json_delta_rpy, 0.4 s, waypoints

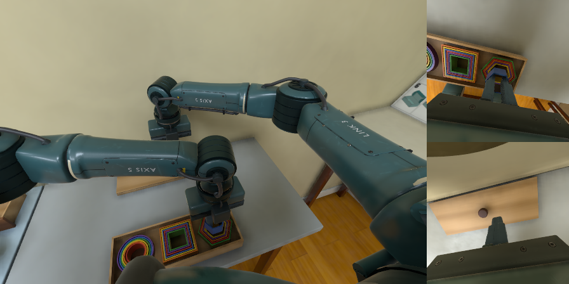R 551 -45 86, 4 2 -100, 0 -100 -2, 0. L 305 -96 73, 0 0 -100, 0 -100 0, 14. Base. Camera 109 -27 502, 71 -24 -66, -32 -95 0

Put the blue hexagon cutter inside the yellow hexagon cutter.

{"right": {"position": {"x": -1.1, "y": 0.7, "z": -0.6}, "grip": 0.01}, "left": {"position": {"x": 1.1, "y": -2.8, "z": -7.4}, "rotation": {"roll": -0.5, "pitch": 0.2, "yaw": -0.6}, "grip": 0.16}, "base": {"forward": -0.6, "left": 0.3, "turn_left": 0.0}}
